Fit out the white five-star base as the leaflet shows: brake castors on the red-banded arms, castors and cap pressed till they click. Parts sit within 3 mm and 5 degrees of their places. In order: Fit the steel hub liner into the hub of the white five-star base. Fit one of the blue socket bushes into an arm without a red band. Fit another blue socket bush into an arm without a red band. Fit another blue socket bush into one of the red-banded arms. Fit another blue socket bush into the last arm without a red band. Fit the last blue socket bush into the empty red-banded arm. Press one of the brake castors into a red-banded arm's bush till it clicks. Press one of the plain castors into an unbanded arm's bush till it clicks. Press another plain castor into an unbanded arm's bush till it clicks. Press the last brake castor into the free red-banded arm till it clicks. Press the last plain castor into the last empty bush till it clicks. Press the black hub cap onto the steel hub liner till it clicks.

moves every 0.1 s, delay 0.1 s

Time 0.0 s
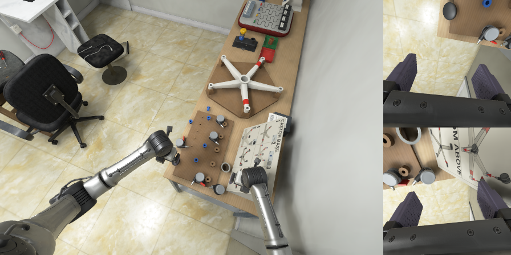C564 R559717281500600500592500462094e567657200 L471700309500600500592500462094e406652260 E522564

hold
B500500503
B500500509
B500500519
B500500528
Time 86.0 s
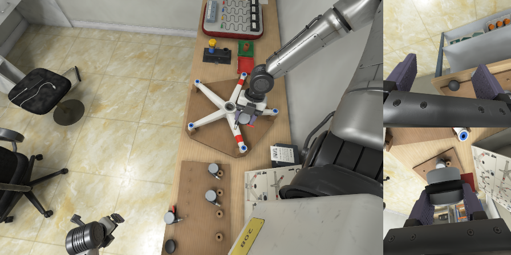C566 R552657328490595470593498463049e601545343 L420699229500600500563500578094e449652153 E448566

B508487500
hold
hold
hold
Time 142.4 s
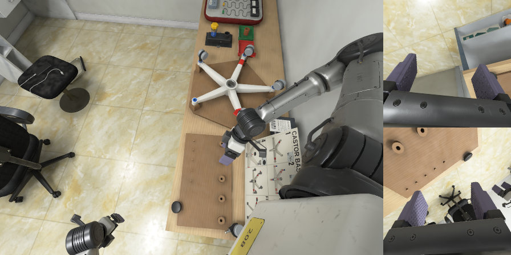C566 R532670295466587465473455415074e614588335 L420699229500600500563500578094e449652153 E448566

hold
R500500501
hold
hold
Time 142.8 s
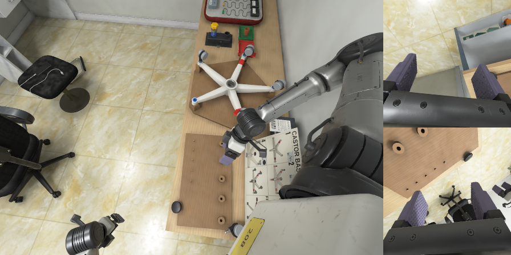C566 R533671295466587465473455415074e614587335 L420699229500600500563500578094e449652153 E448566

B498503500
B492512500
B484526500
B478539500
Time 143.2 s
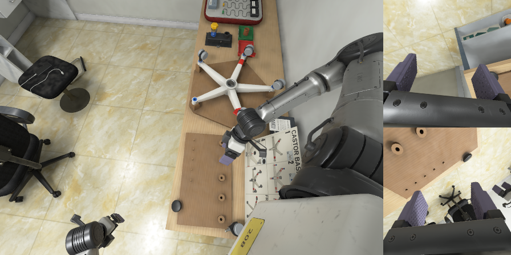C565 R533670296466587465473455415074e614587337 L420700230500600500563500578094e449652154 E448566

B473546500
B471547501
B473544501
B478537500
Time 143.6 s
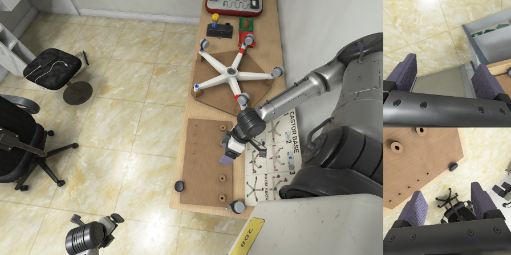C566 R533671295466587465473455415074e614587338 L420700229500600500563500578094e449652156 E448566

B485526500
B493512500
hold
hold
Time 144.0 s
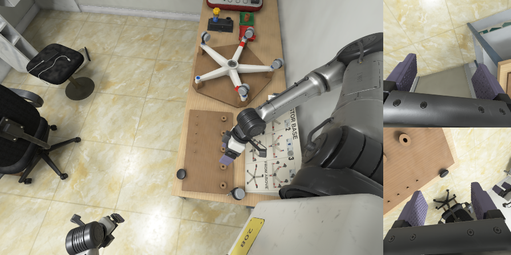C566 R533671295466587465473455415074e614587336 L420699229500600500563500578094e449652153 E448566

hold
hold
hold
R500500500
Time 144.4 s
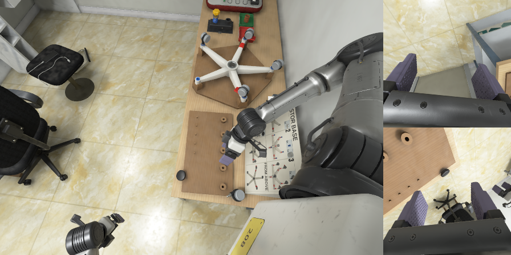C566 R533671295466587465473455415074e614587336 L420699229500600500563500578094e449652153 E448566

hold
hold
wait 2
R501501500
R502505499501499500500
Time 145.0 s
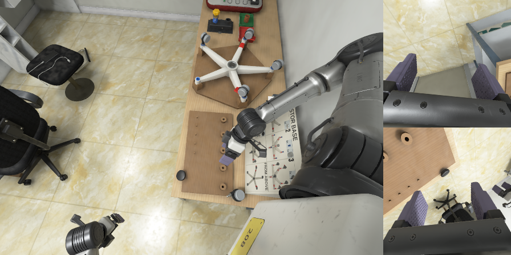C566 R533671295466587465473455415074e614587335 L420699229500600500563500578094e449652153 E448566

R505510498503498499500
R508516496504497498500
R511522494505496498500e500512497
R513526493506495497500e498516496
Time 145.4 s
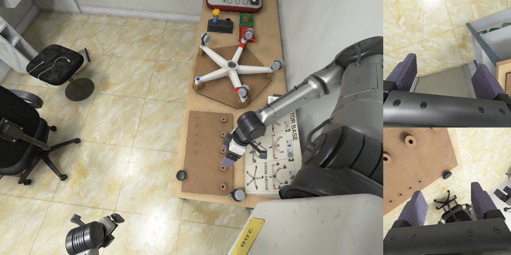C566 R535675294468589467475459412074e614590334 L420699229500600500563500578094e449652153 E448566

R515530491508494497500e498519494
R517532488509492498500e499520493
R518534485510491498500e498523492
R518534482511490498500e497526490
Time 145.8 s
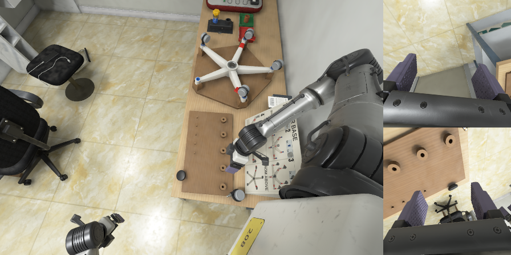C566 R541688290474593475482470406074e613598332 L420700229500600500563500578094e449652153 E448566

R517532480511489500500e496525489
R516530478511488501500e495524489
R514527477511487502500e495524489
R511523475510487504500e494524488
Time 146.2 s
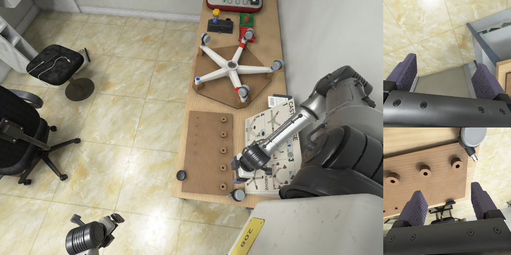C566 R549702282478597487498486401074e611609327 L420700229500600500563500578094e449652153 E448566

R509520474510487505500e494523488
R507516474509487506500e494521488
R505512474508488507500e494519489
R504508476506489507500e494516490
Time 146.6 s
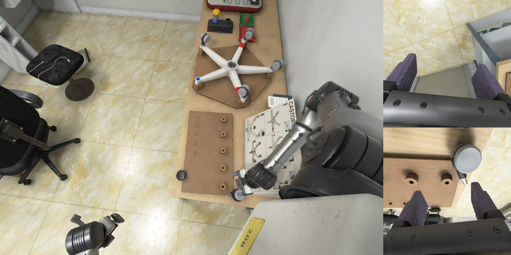C566 R553711270473596496518501402074e609619322 L420699229500600500563500578094e449652153 E448566

R502506478505490506500e495514491
R501504481504492506500e495512492
R500502484503494506500e496509494
R500500489502495504500e497506496
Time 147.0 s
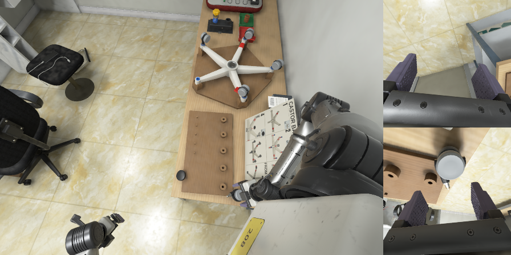C566 R554714260463593500532512406074e606626318 L420699229500600500563500578094e449652153 E448566

R500500494501497502500e498503498
hold
hold
hold
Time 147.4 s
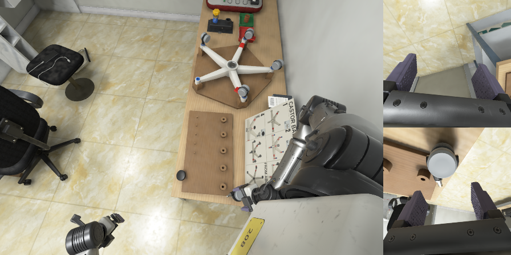C566 R554714257460592500536516408074e606627317 L420699229500600500563500578094e449652153 E448566

R499510502
R498522503
R496533505
R496538506
